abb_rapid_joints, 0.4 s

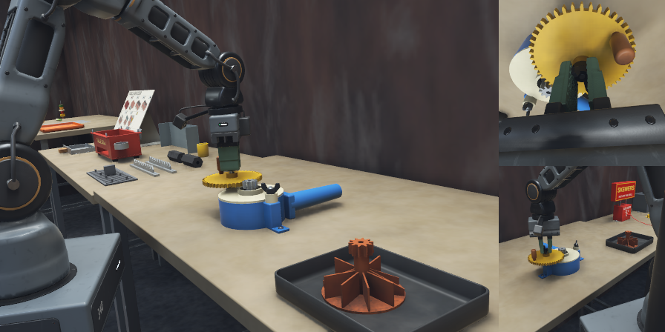R joints -32 15 109 0 56 43, 413 219 103, 0 0 -100, 20 98 0, 15. Torso joints 412. Base. Camera 353 -709 279, 10 98 -20, 99 -12 -8
MoveAbsJ [-31.7,15.0,109.1,0.1,55.7,42.9], vmax, fine, tool0;
g_MoveTo 15.1;
Set_torso [412.5];
Set_base [0.0,0.0,0.0];

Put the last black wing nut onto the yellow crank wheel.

MoveAbsJ [-31.6,15.3,109.2,0.0,55.3,43.9], vmax, fine, tool0;
g_MoveTo 40.1;
Set_base [0.1,0.0,0.0];
